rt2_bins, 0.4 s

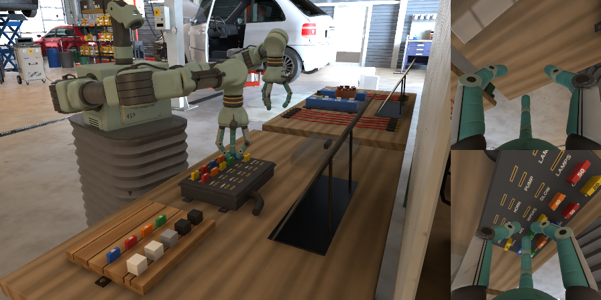R 472 83 964, 0 0 -100, -97 -23 0, 21, tips 0 -19 146, 15 9 146, -16 10 146. L 360 440 1041, 0 0 -100, 24 -97 0, 71, tips 0 43 146, 37 -22 146, -37 -22 146. Base. Camera 1135 -645 1334, -65 68 -34, 72 69 -1

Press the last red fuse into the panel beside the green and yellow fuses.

0 142 53 126 128 128 128 213 128 127 129 128 128 128 128 128 128 128 128 128 128 128 128 127 128 128 128 128 128 128 128 128 128 128 128 128
